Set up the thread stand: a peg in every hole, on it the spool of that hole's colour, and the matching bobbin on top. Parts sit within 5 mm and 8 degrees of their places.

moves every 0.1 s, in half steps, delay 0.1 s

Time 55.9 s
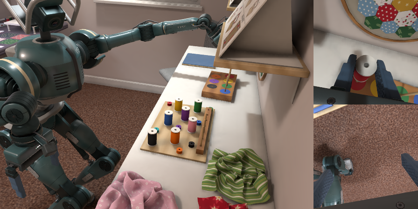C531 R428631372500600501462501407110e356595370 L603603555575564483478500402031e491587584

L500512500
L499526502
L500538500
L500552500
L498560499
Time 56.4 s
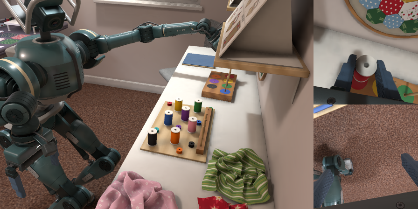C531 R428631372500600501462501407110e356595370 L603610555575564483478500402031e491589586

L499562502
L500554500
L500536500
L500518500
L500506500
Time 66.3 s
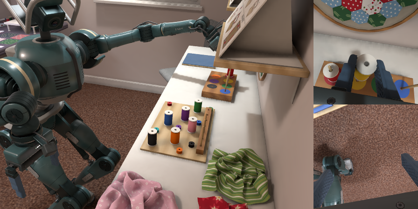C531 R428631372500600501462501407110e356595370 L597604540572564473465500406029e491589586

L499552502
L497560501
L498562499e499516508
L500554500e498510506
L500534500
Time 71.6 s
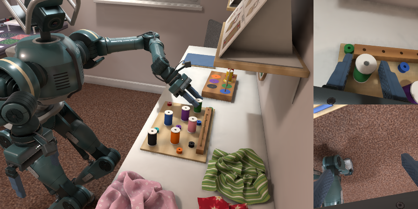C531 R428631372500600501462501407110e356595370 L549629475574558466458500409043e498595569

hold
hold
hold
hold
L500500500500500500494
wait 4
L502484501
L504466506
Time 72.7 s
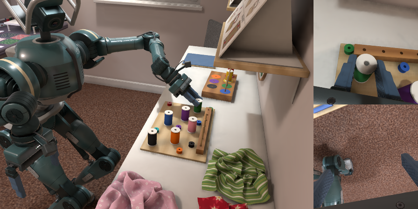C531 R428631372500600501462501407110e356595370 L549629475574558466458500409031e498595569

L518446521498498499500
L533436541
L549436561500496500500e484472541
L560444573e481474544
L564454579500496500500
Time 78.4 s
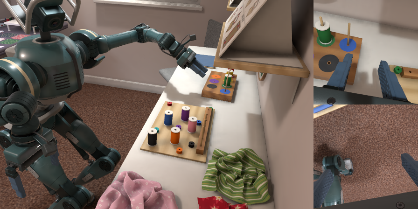C531 R428631372499600501462501407110e356595370 L557612507578555471465500406043e486592593

L427510423
L429510423
L429510423501502498500e529490432
L427510423499502497500e528488425
L427510423e526490418
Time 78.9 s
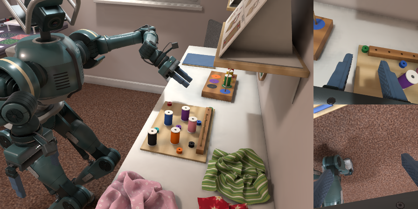C531 R428631372499600501462501407110e356595370 L537614487579553470465500406043e494590579

L429512423499500497500
L429512423
L431512424
L435516423499500497500
L442518428e499498404
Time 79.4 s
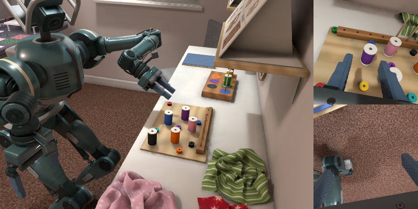C531 R428631372499600501462501407110e356595370 L518617467580551470465500406043e500589555

L465518448
L484516467
L497512484
hold
hold
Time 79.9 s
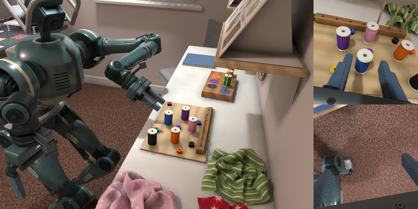C531 R428631372499600501462501407110e356595370 L510622454581550470465500406043e499590539

hold
L511510498
L523522495
L530530493
L530530491
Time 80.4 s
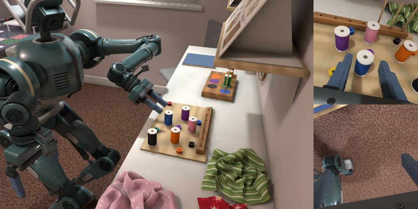C531 R428631372500600501462501407110e356595370 L513625454581550470465500406043e499591539

L524522491
L517516493
L508508496
L503504499
hold
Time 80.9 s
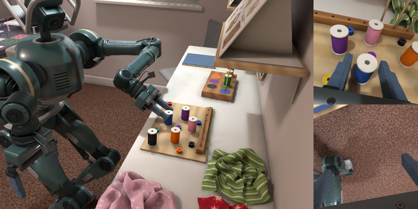C531 R428631372500600501462501407110e356595370 L517629452581550470465500406043e500594539

L500502500500500500484
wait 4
L500500500500500500496
hold
hold
L502482501
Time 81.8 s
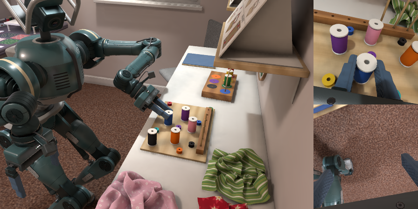C531 R428631372500600501462501407110e356595370 L518629452581550470465500406029e500594539

L503462503
L516436516
L530420531
L548420550e498460567
L560434565e496468581
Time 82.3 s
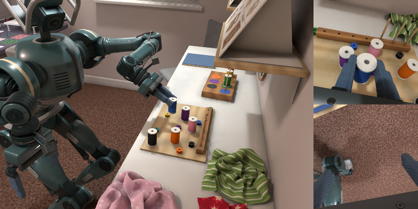C531 R428631372500600501462501407110e356595370 L522615456581550470465500406029e500589544

L568446574
L570458574
L576464576
L577472579
L579482579
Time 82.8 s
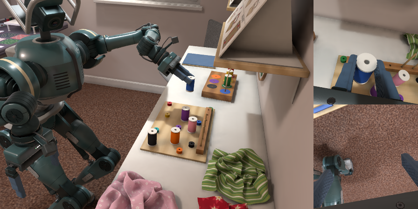C531 R428631372500600501462501407110e356595370 L540603476581550470465500406029e497585566

L581488580e479508567
L583494579e478504558
L584496577
L584502571
L582506564
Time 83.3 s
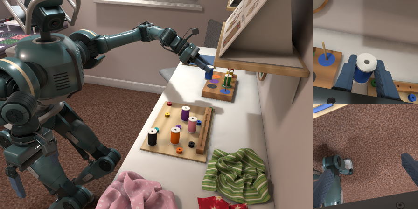C531 R428631372500600501462501407110e356595370 L562600496581550469465500406029e492587582

L567506546
L544506527
L520504509
L506502502
hold
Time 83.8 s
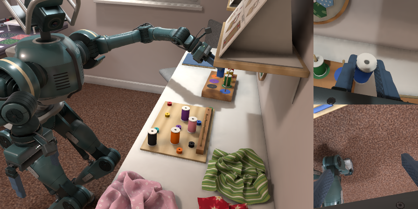C531 R428631372500600501462501407110e356595370 L575602505581550469465500406029e491590585

hold
hold
L521498513
L542498527
L547502531
L541502529
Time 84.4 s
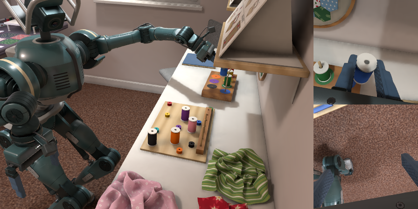C531 R428631372499600501462501407110e356595370 L580602508581551469465500406029e492590584

L527502520
L514504509
L505506504
L502508501
L500510500
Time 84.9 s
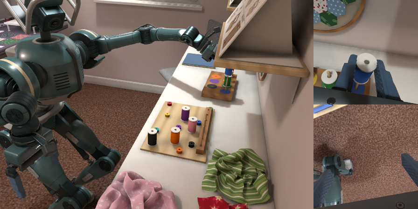C531 R428631372500600501462501407110e356595370 L586603511581550469465500406029e492591584

L500512500
L499524502e498504506
L500538500e498508506
L500552500e497518508
L500562500e497524508
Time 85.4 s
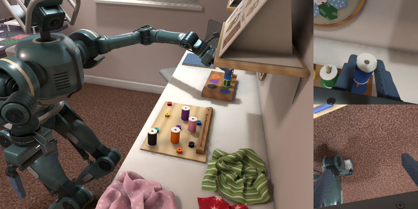C531 R428631372500600501462501407110e356595370 L586609512581550469465500406029e492592585

L500562500e498522506
L498554499e499518504
L498536499
L500520500
hold
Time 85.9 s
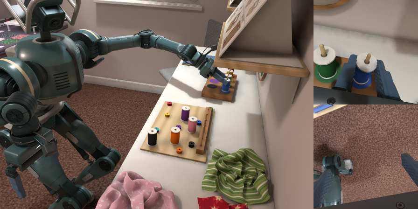C531 R428631372499600501462501407110e356595370 L586622511581550469465500406029e491597586

hold
hold
L500498500500500500514
hold
L500500500
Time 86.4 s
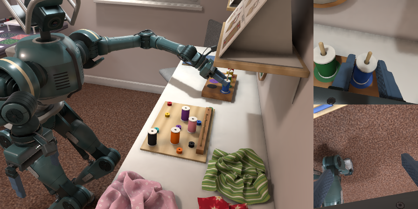C531 R428631372500600501462501407110e356595370 L586623511581550470465500406039e492598586

hold
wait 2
L490490505
L477478507
L458462500
L444460485
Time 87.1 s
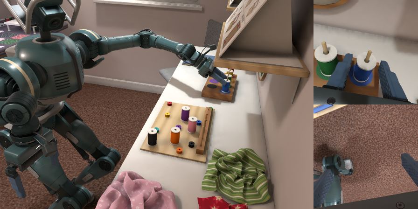C531 R428631372499600501462501407110e356595370 L583621512581550470465500406043e491597588

L436464457501502503500
L437476430503502505481
L443490411502502507500e526482450
L450498403502502507500e530484436
L455504402502504507500e527484433
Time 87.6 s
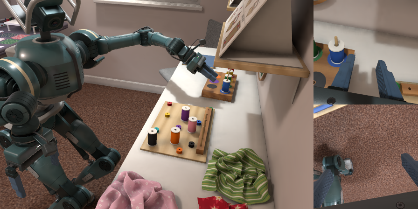C531 R428631372499600501462501407110e356595370 L568613499579553469464500407031e492593584

L454508400503504505500
L455506402504502506500
L454504400502502507500
L454506404502502507500
L451508401503504505500
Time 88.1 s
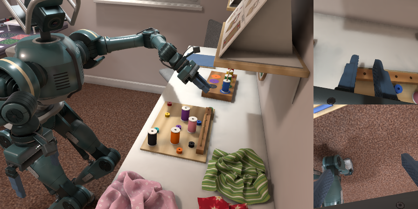C531 R428631372499600501462501407110e356595370 L555614473575558469462500408024e499591564

L451506401503504505500e504486408
L453508402503502505500
L457510407503502505500
L464512412503502505500
L479512432501502504500
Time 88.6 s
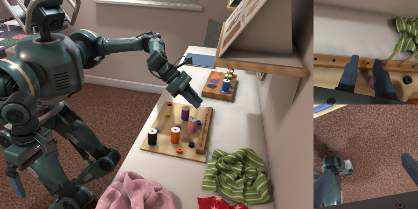C531 R428631372499600501462501407110e356595370 L543617448571563469460500408024e499589540

L493512458
L502508482
L502504494
hold
hold
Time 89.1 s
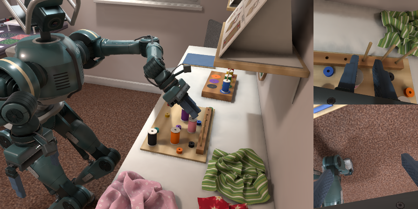C531 R428631372499600501462501407110e356595370 L540619437570564468459500409024e497590530

L512510496
L523522489
L529530484
L530530485500500500493
L525524487
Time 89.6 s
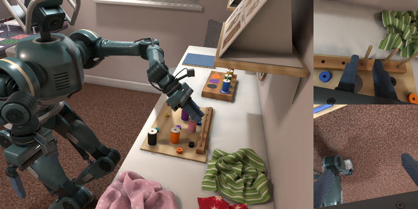C531 R428631372500600501462501407110e356595370 L544623435570564468459500409024e497592528

L520516492
L510510495
hold
hold
L500498500500500500483
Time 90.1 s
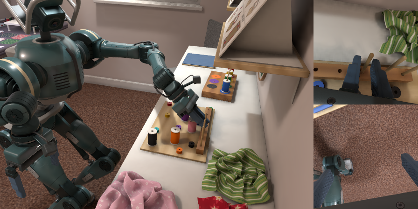C531 R428631372500600501462501407110e356595370 L548627433570564468459500409017e496595525

hold
L502500501
hold
hold
hold
L500490500
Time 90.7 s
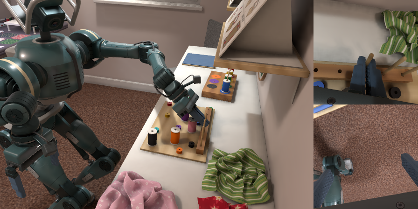C531 R428631372500600501462501407110e356595370 L549627433570564468459500409004e496595525

L500476500
L500464500
L501462504
L506464525
L512468551
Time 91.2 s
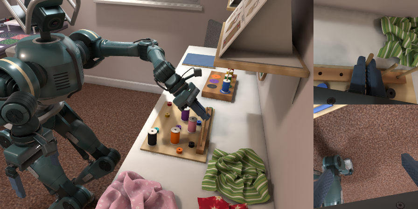C531 R428631372500600501462501407110e356595370 L549620434570564468459500409004e496592525

L520476579
L525484595500498500500
L526492604e512494597
L525498606
L527500608502498501500
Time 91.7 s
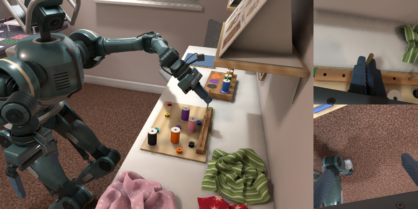C531 R428631372500600501462501407110e356595370 L554615456570564469460500409004e500589545

L527504608
L527502602500498500500
L527502606
L529502607499496502500e479506581
L529502607e473500580
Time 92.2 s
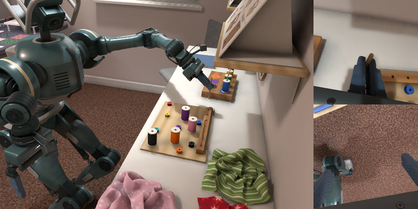C531 R428631372500600501462501407110e356595370 L562615485571564470461500408004e497591569

L530500605
L529502607
L530502605500498500500
L532502606
L532502604500496500500
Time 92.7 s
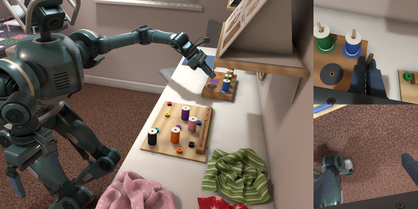C531 R428631372500600501462501407110e356595370 L570616513571564471463499407004e489593589

L532504604
L532504604
L534506606503498499500
L534506600e473500529
L534510594500498500500
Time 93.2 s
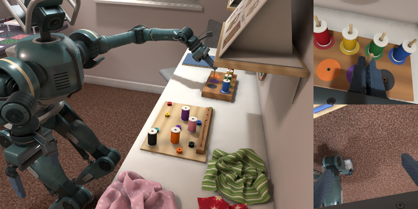C531 R428631372500600501462501407110e356595370 L579617540572564473464500407004e481596601

L529508569500498500500
L521510543
L511506516
L504502506
hold
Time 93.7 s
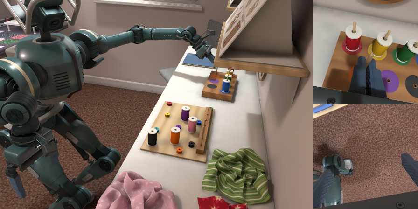C531 R428631372500600501462501407110e356595370 L584619553572564473465500406004e479596603

hold
L499504497
L499508496
L501514498
L500516500
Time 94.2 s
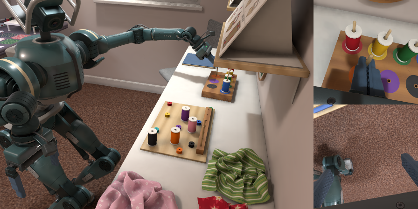C531 R428631372500600501462501407110e356595370 L584620553572564473465500406002e479597603

L500520500
L498526499
L500534500
L500540500
hold
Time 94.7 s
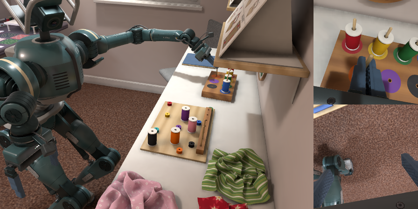C531 R427631372500600501462501407110e356595370 L584621553574562473465500406003e478597604

hold
L503542499
hold
L503540499
L503528499
L503512499
L502498501
L502486501
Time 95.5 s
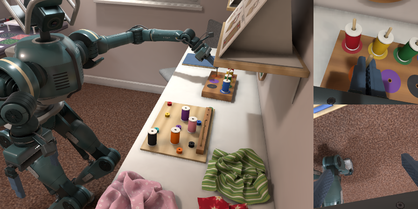C531 R428632372500600501462501407110e356595370 L584621553573563473465500406003e478597604

L501484503
L500490500
hold
hold
L500500500499500502500
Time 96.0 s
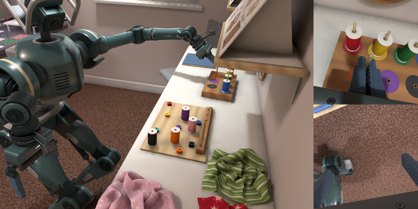C531 R428631372500600501462501407110e356595370 L584619553572564473465500406003e479597603

L501500498500500506500
L501500498
hold
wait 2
L499506502
L499510502
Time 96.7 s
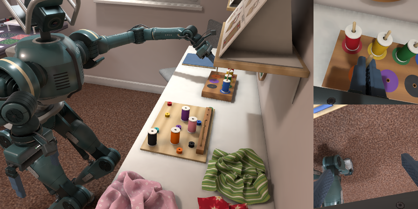C531 R428631372500600501462501407110e356595370 L584619553570566473465499406003e480596602

L499512502
L498512499
L498512499
L500512500
L500512500
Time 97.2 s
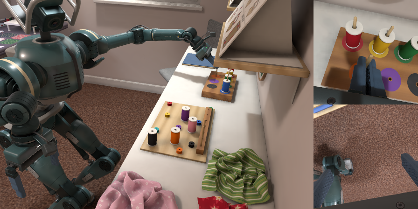C531 R428631372500600501462501407110e356595370 L584622553570566473465499406003e479597603

L500512500
L500512500
L499512502
L499512502
L500510500
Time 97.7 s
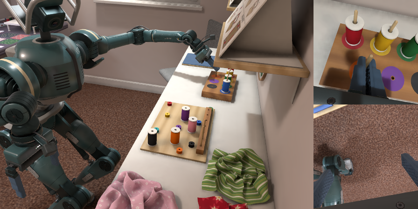C531 R428631372500600501462501407110e356595370 L584625553570566473465499406003e479598603

L500508500
hold
hold
L500502500502500501514
hold
hold
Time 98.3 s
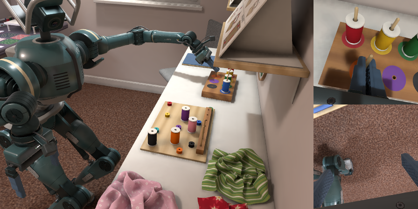C531 R428631372500600501462501407110e356595370 L584626553570566474465500406005e479598603

hold
hold
hold
L490486503
L478470507
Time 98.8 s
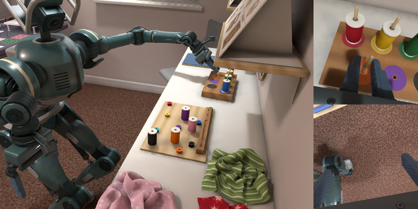C531 R428631372500600501462501407110e356595370 L584626553570566474465500406017e479598603

L461448508
L448434499
L441438474500502500500
L443452443500502500507e492484506
L450470416500504500500
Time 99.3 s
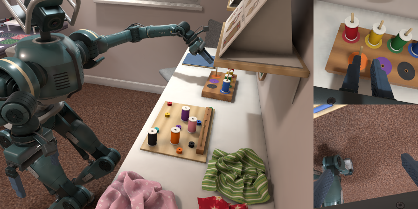C531 R428631372500600501462501407110e356595370 L573613553570566474465500406017e474596608

L458486399
L465500391497504501500
L468506388498504499500
L472508389500504500500
L472510389500504500500e541484446
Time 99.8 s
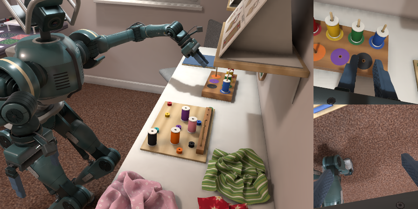C531 R428631372499600501462501407110e356595370 L562610527570566471462500407024e480593602

L471510391500504500500e541486442
L472508389498504499500e541488434
L471510391498504499500
L469510390500504500500
L469508390500504500500
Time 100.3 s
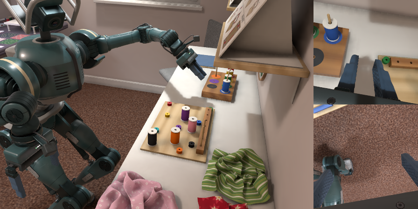C531 R428631372499600501462501407110e356595370 L555612498569565469459499409024e491590585

L469508390501504498500
L469508390501504498500
L468508390498504499500e519490407
L468508390498504499500
L468508390
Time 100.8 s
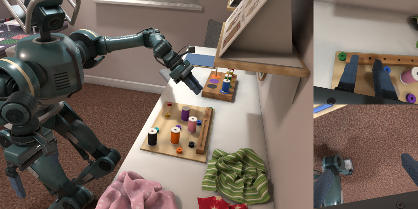C531 R428631372499600501462501407110e356595370 L546615469568565467456500410024e499589562

L469510392500504500500
L471510391501504498500
L476510395499504497500
L480512398498504499500
L489512420
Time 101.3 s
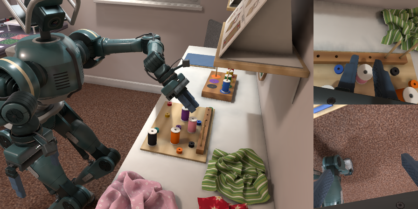C531 R428631372499600501462501407110e356595370 L538617440568564465454500411024e498589535

L500508451
L505504480
L502502494
hold
hold
